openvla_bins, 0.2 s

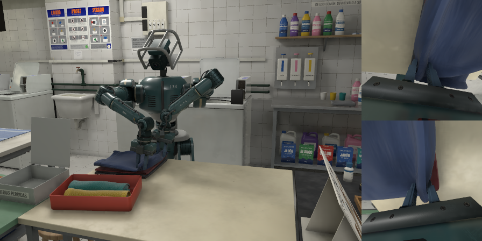R -184 215 1485, -13 96 27, 94 20 -27, 25. L -104 174 1659, -15 96 26, -94 -21 26, 25. Base. Camera 1397, -2 -98 -22

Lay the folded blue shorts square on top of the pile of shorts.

127 127 129 128 127 132 56 127 128 128 129 128 130 56 128 128 128
